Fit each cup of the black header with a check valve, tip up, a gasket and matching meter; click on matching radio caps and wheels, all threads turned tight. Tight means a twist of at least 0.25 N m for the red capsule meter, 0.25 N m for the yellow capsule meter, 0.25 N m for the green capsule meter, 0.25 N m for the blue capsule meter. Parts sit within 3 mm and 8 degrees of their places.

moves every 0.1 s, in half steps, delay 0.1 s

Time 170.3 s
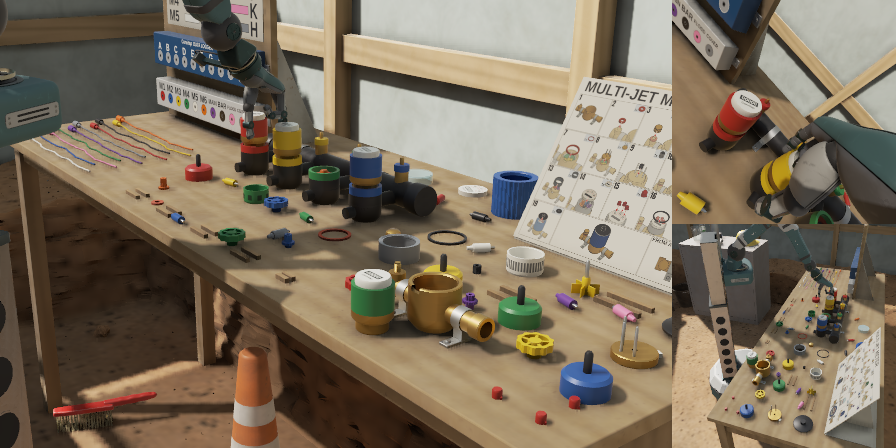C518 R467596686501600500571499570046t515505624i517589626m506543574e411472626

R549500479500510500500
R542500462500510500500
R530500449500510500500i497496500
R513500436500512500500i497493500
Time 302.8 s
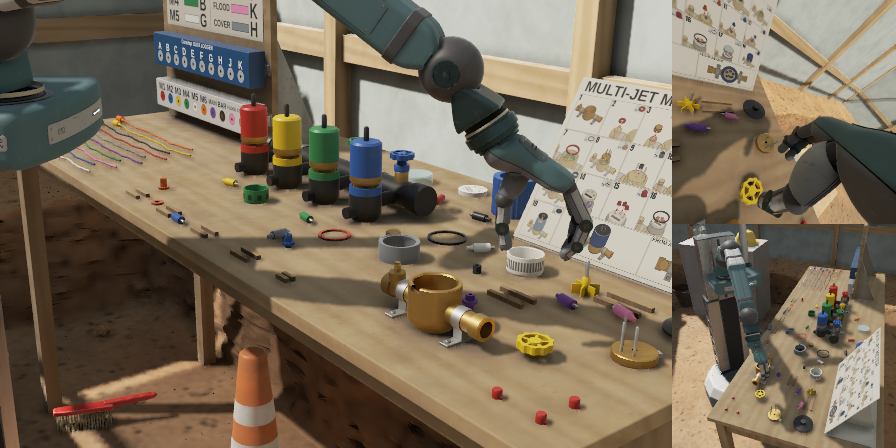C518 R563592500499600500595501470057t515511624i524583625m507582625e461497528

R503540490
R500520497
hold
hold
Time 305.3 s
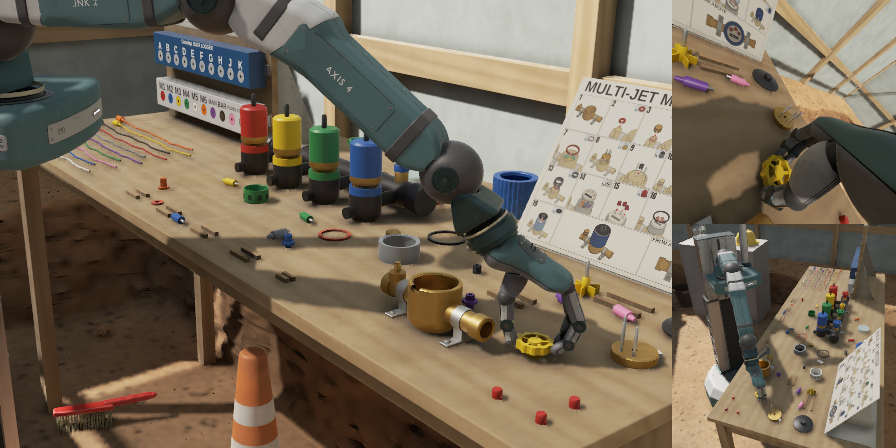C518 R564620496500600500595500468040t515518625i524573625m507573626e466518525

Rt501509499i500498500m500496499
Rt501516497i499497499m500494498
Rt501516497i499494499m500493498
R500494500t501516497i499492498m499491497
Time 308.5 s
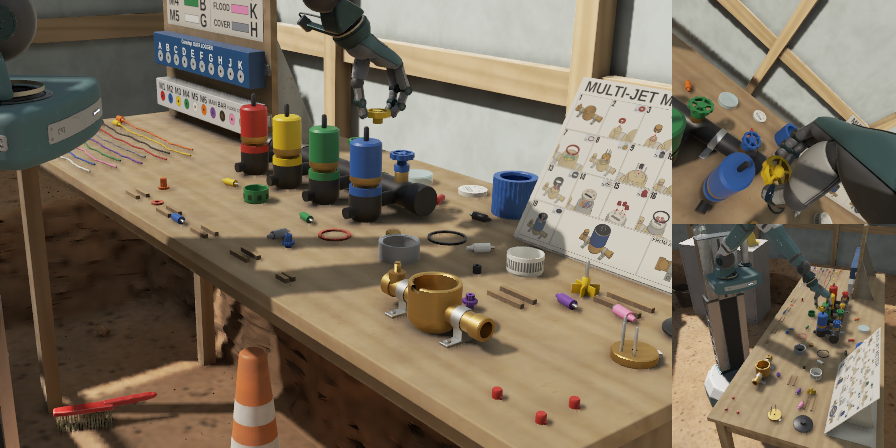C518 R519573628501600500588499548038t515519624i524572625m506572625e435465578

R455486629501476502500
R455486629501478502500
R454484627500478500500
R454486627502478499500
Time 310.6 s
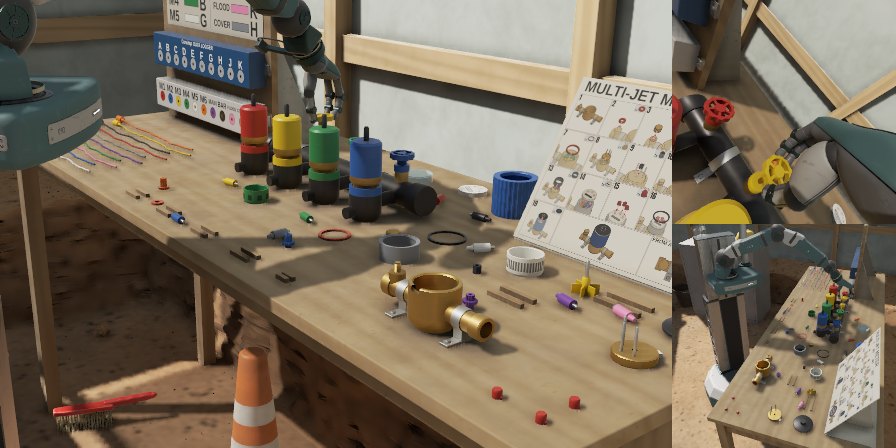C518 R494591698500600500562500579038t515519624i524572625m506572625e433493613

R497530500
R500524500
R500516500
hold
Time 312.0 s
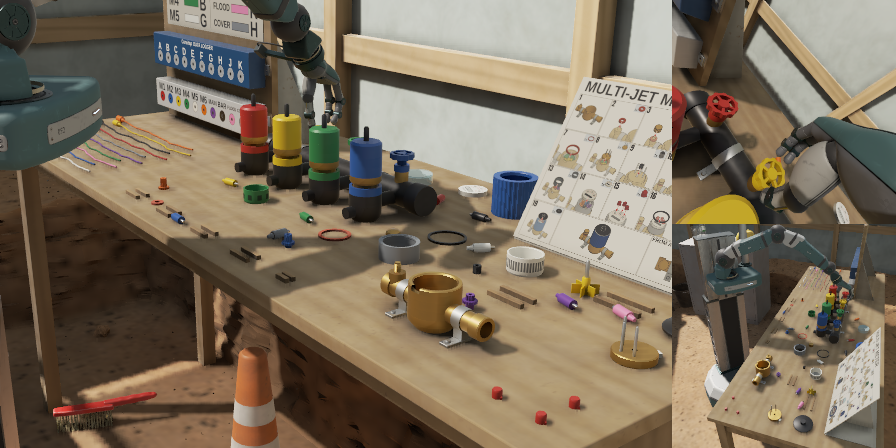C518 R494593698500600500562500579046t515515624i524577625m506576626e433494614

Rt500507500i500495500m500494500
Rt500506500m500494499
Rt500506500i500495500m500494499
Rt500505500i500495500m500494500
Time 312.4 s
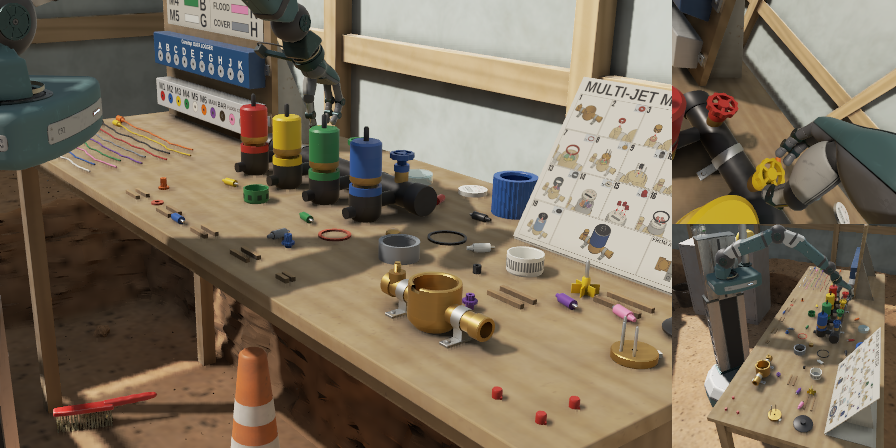C518 R494593698500600500562500579038t515520624i524573625m506572625e433494614

Rt500504500i500495500
Rt500504500i500495500m500495500
Rt500504500i500495500m500494500
Rt500505500i500495500m500495500
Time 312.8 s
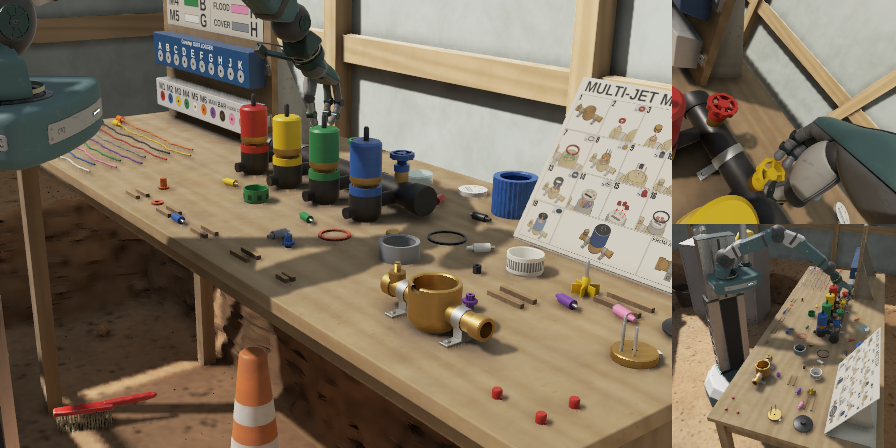C518 R494593698500600500562500579027t515525625i524567625m506567625e433494614

Rt500505500i500495500m500495500
Rt500505500i500495500m500495500
Rt500505500i500495500m500495500
Rt500505500i500495500m500495500
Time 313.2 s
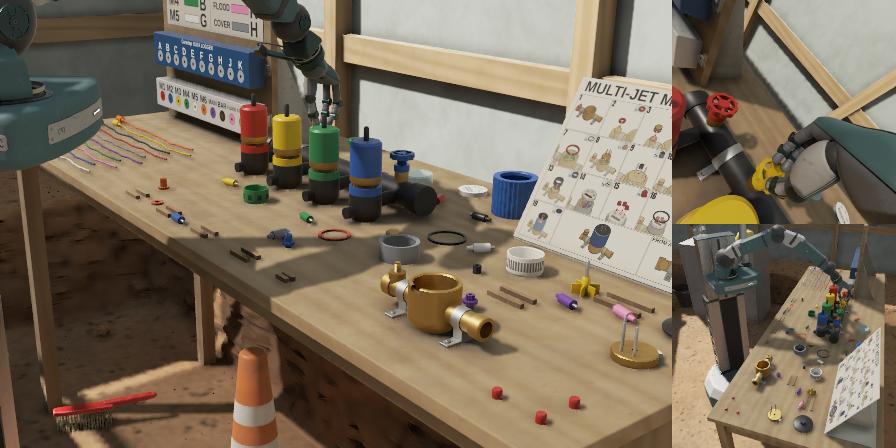C518 R494593698500600500562500579015t515530625i524561626m506560626e433494614

Rt500505500i500494500m500494500
Rt500505500i500494500m500494500
Rt500505500i500494500m500494500
Rt499505500i500495500
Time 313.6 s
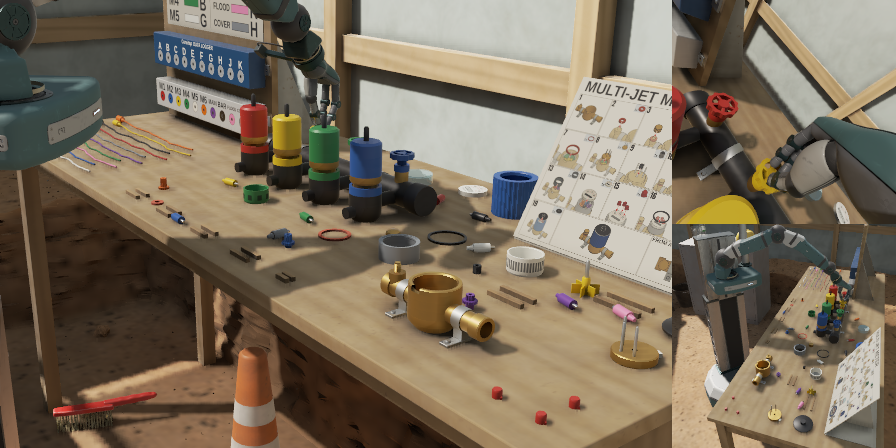C518 R494593698500600500562500579003t516536625i524555626m506553626e433494614

R499502498t499505500
R499510498t500502499i499498499m500499499
R500518500t501506498i499496498m500497498
R500522500t501509497i499495498m500496498
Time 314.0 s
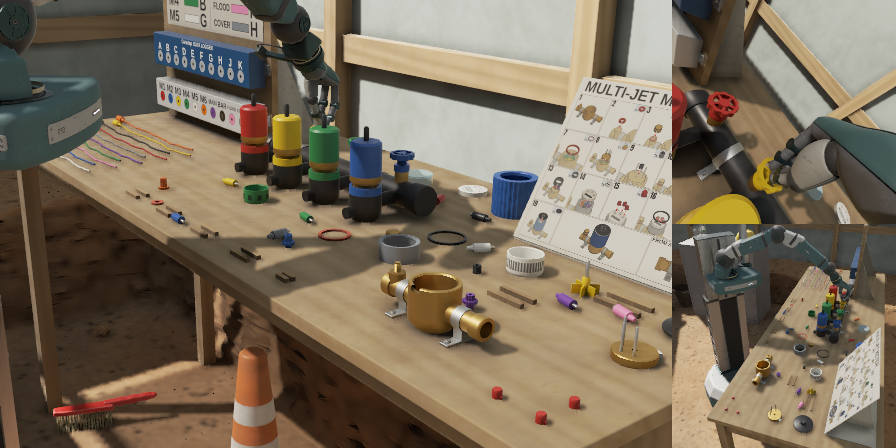C518 R494594698500600500562500579000t515540625i524551625m506550625e433494614

R499528498m500495498
R500534500t501507498m500496499
R500540500
hold
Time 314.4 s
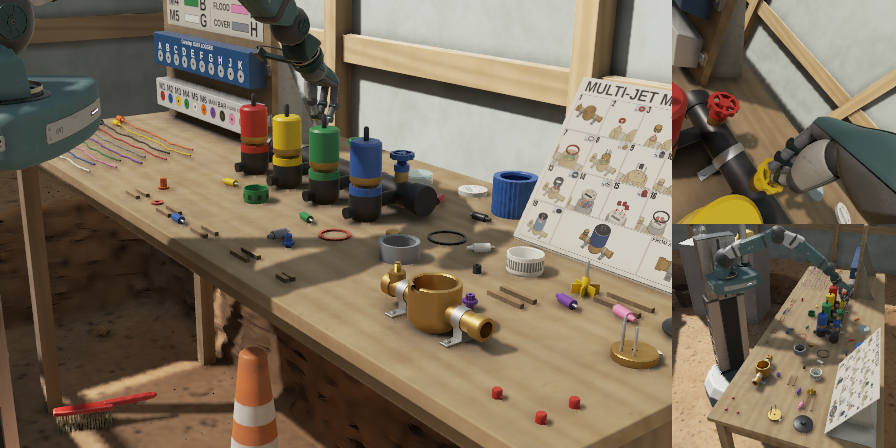C518 R494594698500600500562499579000t515540624i524549625m506548624e434495614

hold
R500522497
R500508497
R499506498
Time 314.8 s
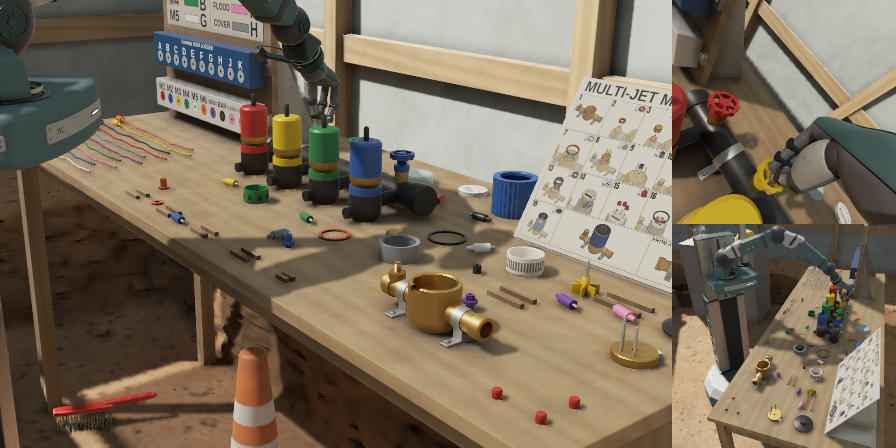C518 R494594698500600500562500579000t515540624i524549625m506548624e433496614

R499506498
R499506498
hold
R499504498i499497499m500498499
R499494498t500496501i501507502m500508502
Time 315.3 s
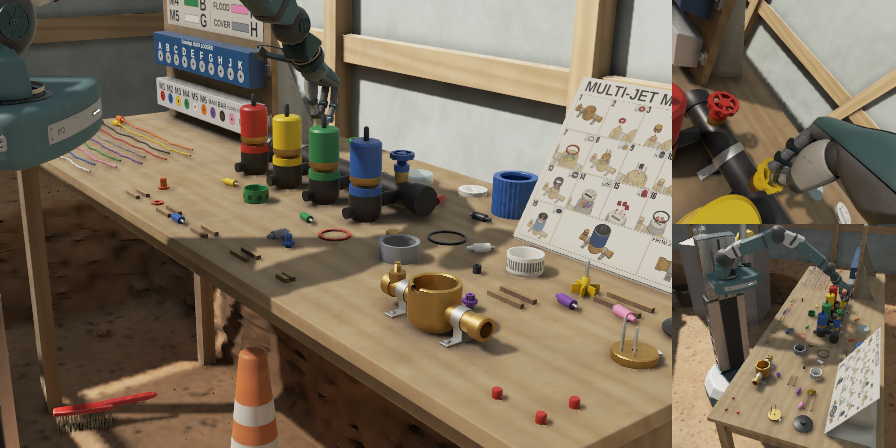C518 R494594698500600500562500579000t515541624i524549625m506548625e433495614

R498478497t500478502i501524503m501521503
R493454490t500465500i501536501m501534501
R484436477t500469499i499531499m499532499
R468426456i498520497m499522498
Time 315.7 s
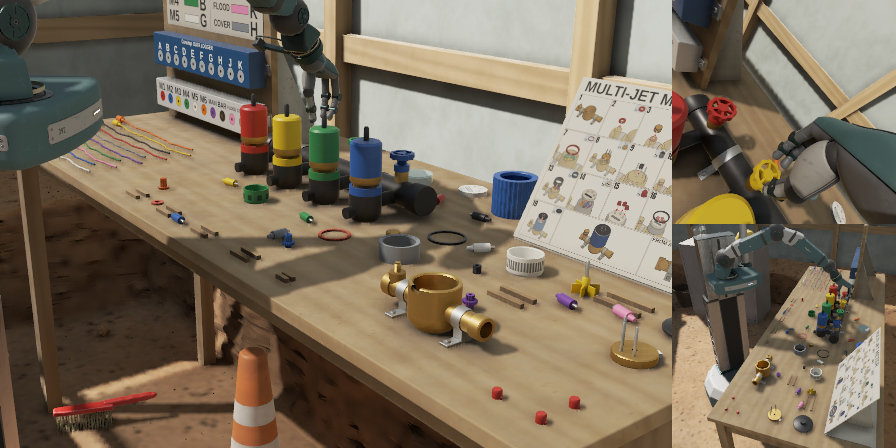C518 R493588697500600500562500579043t515517626i526576628m508573627e432491612

R453428435
R439438419
R432452409i500501500
R429462406t500499500
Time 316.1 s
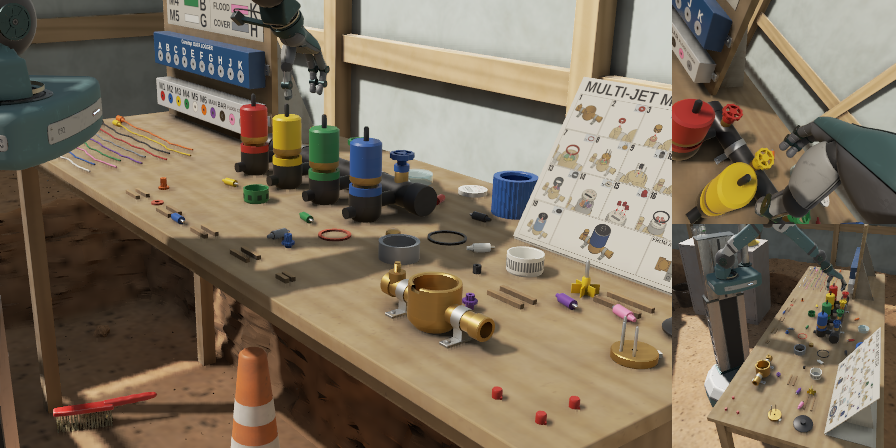C518 R485576685500600500562500579069t515505624i524589625m506589625e425473603

R433466408
R440472417498502501500
R449478433
R463484453
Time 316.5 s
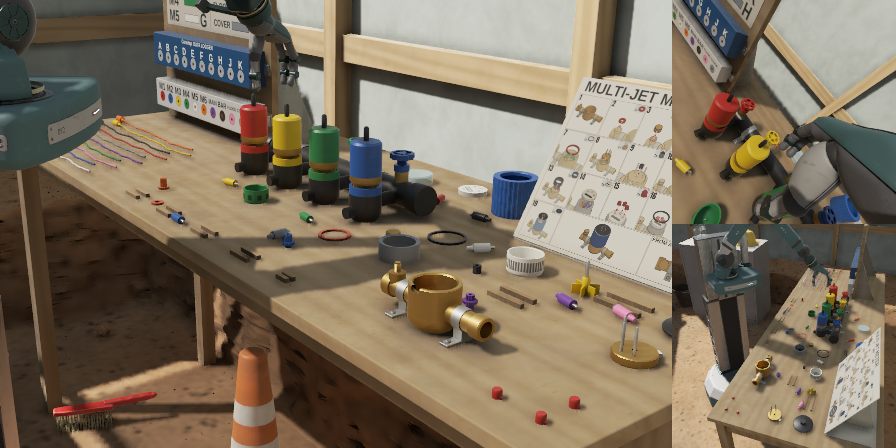C518 R470568665500600501562499578070t515504624i524589625m506589625e415458590

R478490469
R489496485
hold
R500500500
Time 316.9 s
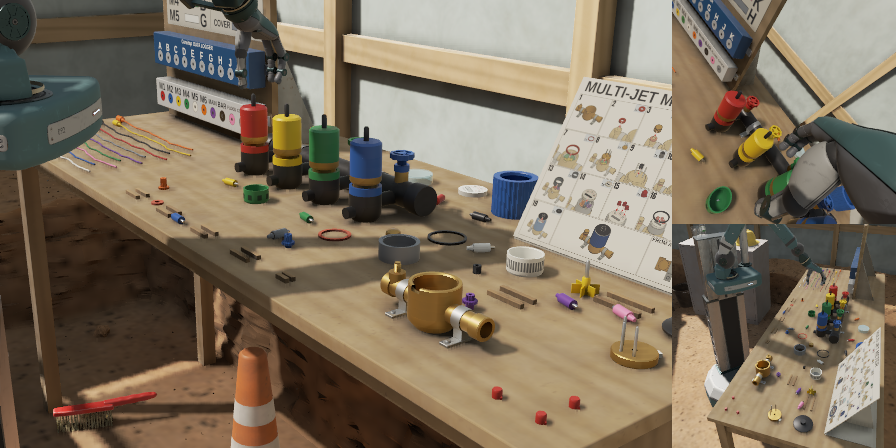C518 R466566660500600500562500578070t515504624i524589625m506589625e410454584

hold
hold
hold
hold
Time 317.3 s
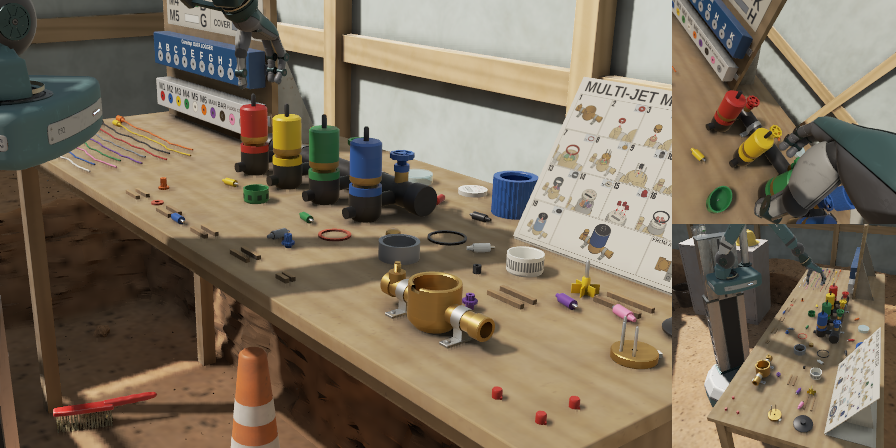C518 R466566660500600500562500578070t515504624i524589625m506589625e410454584

hold
hold
hold
hold
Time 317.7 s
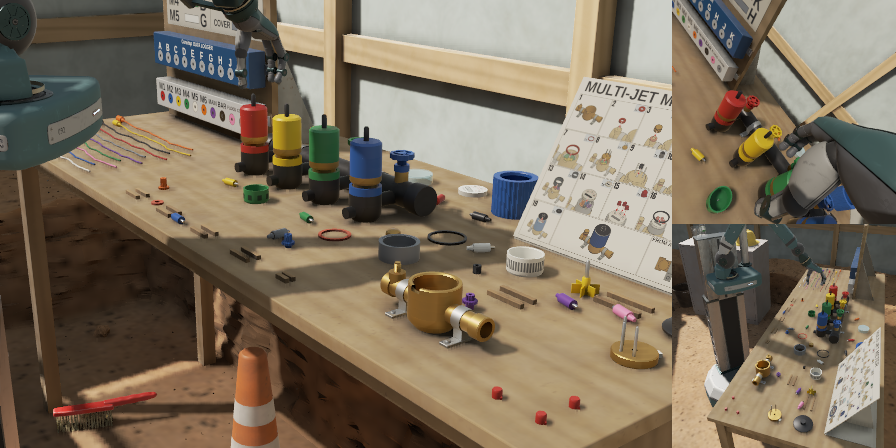C518 R466566660500600500562500578070t515504624i524589625m506589625e410454584

done
